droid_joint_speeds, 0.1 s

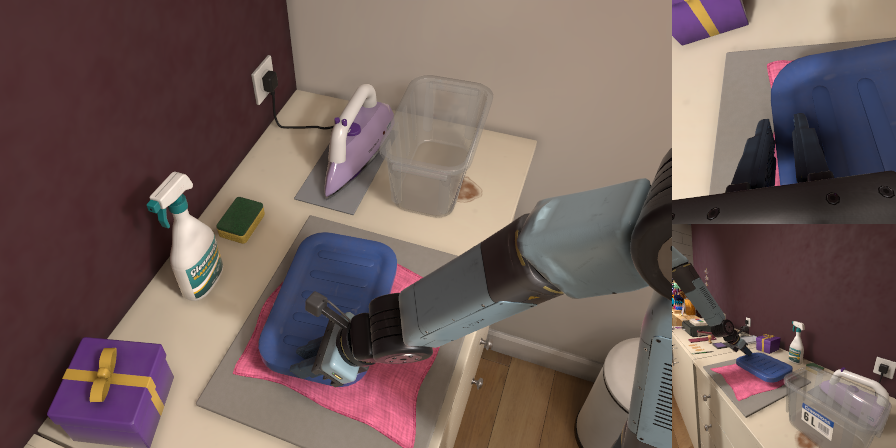R joints 22 5 14 143 141 14 26, 665 -43 79, 69 6 -72, 11 -99 3, 21. Camera 372 397 968, 30 -61 -74, -92 -39 -5

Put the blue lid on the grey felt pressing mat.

[-0.64, 0.13, -0.63, 0.06, 0.24, 0.20, -0.22, 0.98]
